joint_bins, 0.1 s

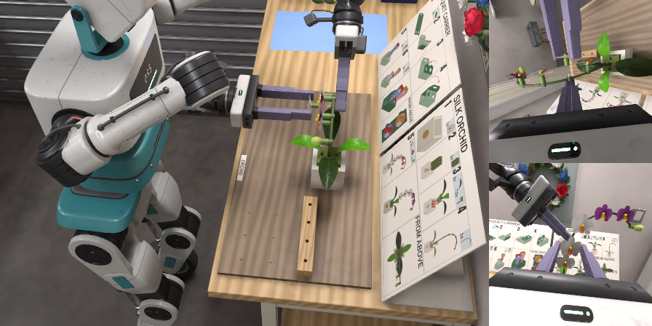R joints 120 -14 -124 118 34 -108 -37, 493 40 270, 100 0 0, 0 -100 -3, 51. L joints 96 34 -85 70 133 -70 32, 567 42 272, 0 -77 -64, 0 64 -77, 0. Torso joints 379. Base. Camera 549 -896 1149, -15 64 -75, 99 16 -6

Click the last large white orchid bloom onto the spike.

128 129 126 126 126 130 127 101 128 128 128 128 128 128 128 0 128 128 128 128
